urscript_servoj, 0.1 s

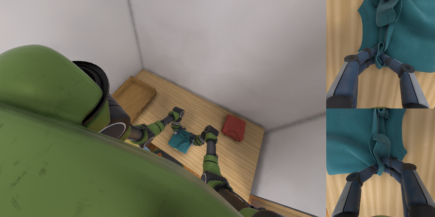R joints -13 3 67 23 -105 5, 377 -65 41, 3 32 -95, 100 1 3, 0, tips 0 -4 142, 12 8 145, -12 9 144. L joints -13 4 66 23 -105 6, 385 64 40, 4 -31 -95, -100 -1 -4, 0, tips 0 3 141, 12 -10 146, -12 -14 144. Torso joints 835. Base. Camera 86 35 1021, 38 25 -89, 55 -84 0
servoj([-0.2333, 0.0596, 1.1696, 0.3982, -1.8394, 0.0851]) # right
rq_move(255) # right
set_thumb([0.000, -0.004, 0.142]) # right
set_index([0.012, 0.008, 0.145]) # right
set_middle([-0.012, 0.009, 0.144]) # right
servoj([-0.2333, 0.0738, 1.1543, 0.4017, -1.8263, 0.1064]) # left
rq_move(255) # left
set_thumb([0.000, 0.003, 0.141]) # left
set_index([0.012, -0.010, 0.146]) # left
set_middle([-0.012, -0.014, 0.144]) # left
set_torso([0.835])
set_base([0.000, 0.000, 0.0000])

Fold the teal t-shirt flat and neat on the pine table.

servoj([-0.2387, 0.0429, 1.2033, 0.3947, -1.8375, 0.0928]) # right
rq_move(254) # right
set_thumb([0.000, 0.010, 0.134]) # right
set_index([0.012, -0.006, 0.138]) # right
set_middle([-0.012, -0.001, 0.139]) # right
servoj([-0.2357, 0.0608, 1.1816, 0.4007, -1.8303, 0.1118]) # left
set_thumb([0.000, -0.010, 0.133]) # left
set_index([0.012, 0.006, 0.138]) # left
set_middle([-0.012, -0.004, 0.140]) # left
